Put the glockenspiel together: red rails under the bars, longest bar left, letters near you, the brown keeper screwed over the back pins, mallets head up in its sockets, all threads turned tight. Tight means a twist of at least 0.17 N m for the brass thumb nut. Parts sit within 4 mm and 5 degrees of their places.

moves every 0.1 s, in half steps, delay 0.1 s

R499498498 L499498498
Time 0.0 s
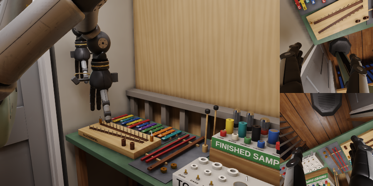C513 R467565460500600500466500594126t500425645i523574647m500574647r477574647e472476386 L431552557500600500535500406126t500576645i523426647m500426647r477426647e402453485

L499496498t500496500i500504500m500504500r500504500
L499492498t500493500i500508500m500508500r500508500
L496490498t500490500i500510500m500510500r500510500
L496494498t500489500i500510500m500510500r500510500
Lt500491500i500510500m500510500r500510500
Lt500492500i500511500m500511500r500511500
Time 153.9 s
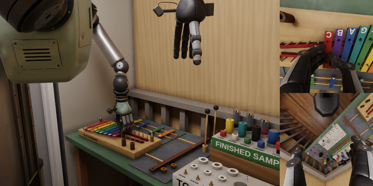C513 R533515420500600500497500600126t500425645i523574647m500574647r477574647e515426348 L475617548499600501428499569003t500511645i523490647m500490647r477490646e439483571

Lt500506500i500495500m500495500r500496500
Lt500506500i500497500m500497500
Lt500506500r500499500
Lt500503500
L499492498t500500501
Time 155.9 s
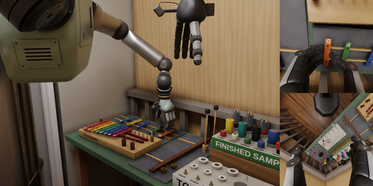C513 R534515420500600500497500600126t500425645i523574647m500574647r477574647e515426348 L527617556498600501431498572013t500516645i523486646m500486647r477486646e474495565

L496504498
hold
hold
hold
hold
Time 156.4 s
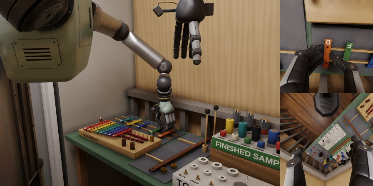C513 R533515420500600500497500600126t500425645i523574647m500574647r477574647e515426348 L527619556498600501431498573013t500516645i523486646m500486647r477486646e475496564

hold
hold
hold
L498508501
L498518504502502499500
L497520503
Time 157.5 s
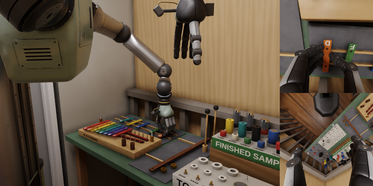C513 R533515420500600500497500600126t500425645i523574647m500574647r477574647e515426348 L527624557499600501432498573013t500516645i523486646m500486647r477486646e476499563

hold
hold
Lt500497500i500503500m500503500r500503500
Lt500496500i500504500m500505500r500504500
Lt500496500i500504500r500504500
Lt500495500i500505500m500501500r500505500
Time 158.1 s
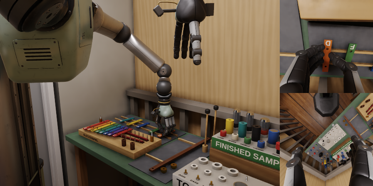C513 R533515420500600500497500600126t500425645i523574647m500574647r477574647e515426348 L527624557499600502432498573009t500514645i523488646m500488647r477488647e476499563

Lt500495500i500505500m500499500r500505500
Lt500495500i500505500r500505500
Lt500501500i500505500r500501500
Lt500497499i500502499m500502499r500502499
Lt500493497i500503498m500504499r500504498
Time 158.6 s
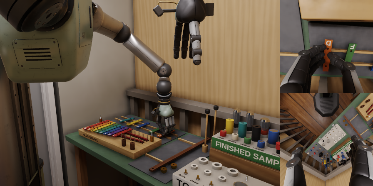C513 R533515420500600500497500600126t500425645i523574647m500574647r477574647e515426348 L527624557499600501432498573006t500512646i523491647m500488647r477491647e476499563

L497500500500500500500t500490495i500505497m500506498r500505497
Lt500490495
hold
Lr500506498
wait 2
L496488498
L496472498
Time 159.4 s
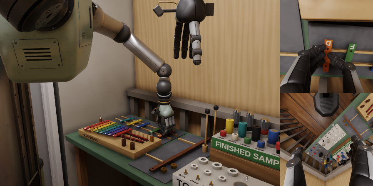C513 R533515420500600500497500600126t500425645i523574647m500574647r477574647e515426348 L527624557499600501432498573003t500511645i523491647m500490646r477491647e476499563

L497446497
L490428495
L460434487500498500500
L431454477
L412476470500498500500
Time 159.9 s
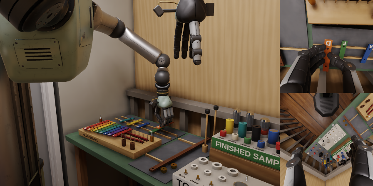C513 R534515420500600500497500600126t500425645i523574647m500574647r477574647e515426348 L521610555499600501431499573003t500511645i523491647m500490646r477491647e464491568

L405492468500496500500
L401498466
L401498466500498500500
L402500468500498500500
L405500468500496500500
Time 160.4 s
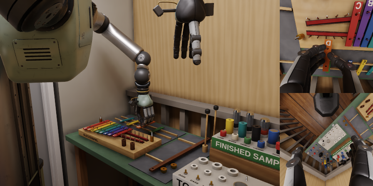C513 R533515420500600500497500600126t500425645i523574647m500574647r477574647e515426348 L496608547500600502430498571003t500511645i523491647m500490646r477491647e446485571

L409500470e446482498
L423502474498498501500e455488496
L452508483
L481512493
L492512496500500500500
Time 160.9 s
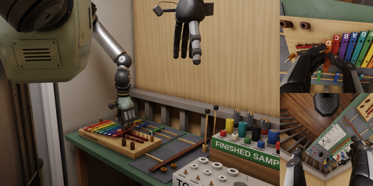C513 R533514420500600500497500600126t500425645i523574647m500574647r477574647e515426348 L477609541499600501428498569003t500511645i523491647m500490646r477491647e437482571

L497506497
hold
hold
hold
hold
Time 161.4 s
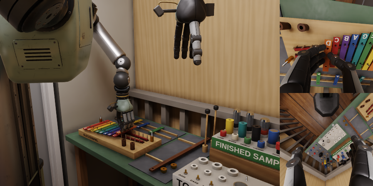C513 R533515420500600500497500600126t500425645i523574647m500574647r477574647e515426348 L477611540499600501428498569003t500511645i523491647m500490646r477491647e438483571

hold
hold
L499506498
L497512500500498500500
L496516498
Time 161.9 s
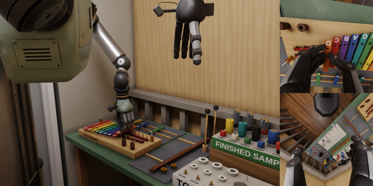C513 R533515420500600500497500600126t500425645i523574647m500574647r477574647e515426348 L477612540499600501428498569003t500511645i523491647m500490646r477491647e439483571

L497516497
L499514498
L500512500
L499508498
L497504497
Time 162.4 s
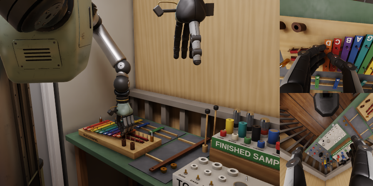C513 R533515420500600500497500600126t500425645i523574647m500574647r477574647e515426348 L476616541499600501427498569003t500511645i523491647m500490646r477491647e442485571

L497500497
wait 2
Lt500491496i500505498m500503499r500505498
Lt500496498i500501499m500500499r500501499
Lt500502500i500496500m500496501r500497500
Lt500504500i500495500m500495501r500495500
Lt500505500i500495500r500495500
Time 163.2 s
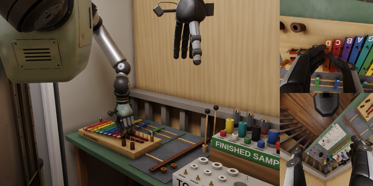C513 R533515420500600500497500600126t500425645i523574647m500574647r477574647e515426348 L476617540499600501427498569005t500512645i523489646m500489646r477490647e443485571

Lt500506500
Li500499500m500499500
hold
L499492498
L499480498t500501501
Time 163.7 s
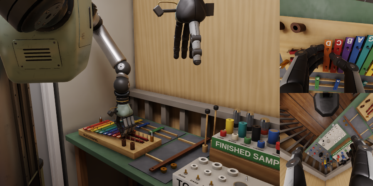C513 R533515420500600500497500600126t500425645i523574647m500574647r477574647e515426348 L476617540499600501428498569013t500517644i523486646m500486647r477485647e443485571

L502470514t500499501
L505470543
L508478572502502499500
L512490592t500499500
L514496603500504500500
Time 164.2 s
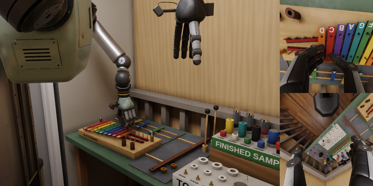C513 R533515420500600500497500600126t500425645i523574647m500574647r477574647e515426348 L478611552499600502428498569013t500516645i523486646m500486647r477485647e436481570

L517498606
L517498604500504500500
L514496603
L513496602502502499500
L513498602503504500500
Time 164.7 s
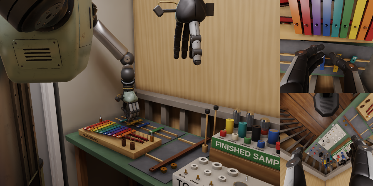C513 R533515420500600500497500600126t500425645i523574647m500574647r477574647e515426348 L482610581499600501430499571013t500516645i523486646m500486647r477485647e436480570

L513506593
L512524579500502500500
L508532553500502500500
L502528524
L498518504
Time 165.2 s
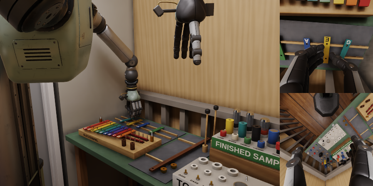C513 R534515420500600500497500600126t500425645i523574647m500574647r477574647e515426348 L486616602499600500432499573013t500516645i523486646m500486647r477485647e446486571

L496508498
L496502495
L497500497
hold
hold
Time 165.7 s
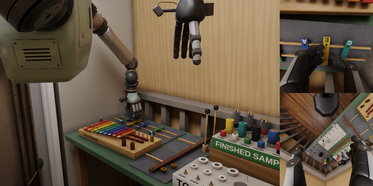C513 R533515420500600500497500600126t500425645i523574647m500574647r477574647e515426348 L485618602499600501432498573013t500516645i523486646m500486647r477485647e448488571

hold
L499496498
hold
hold
hold
L498510494
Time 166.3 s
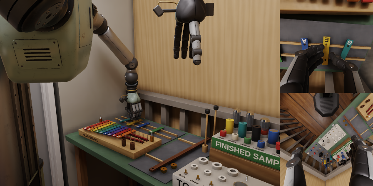C513 R533515420500600500497500600126t500425645i523574647m500574647r477574647e515426348 L485618602499600501432498573013t500516645i523486646m500486647r477485647e448488571

L496522493
L496522493
L498516494499498498500
L497510497
L497504497
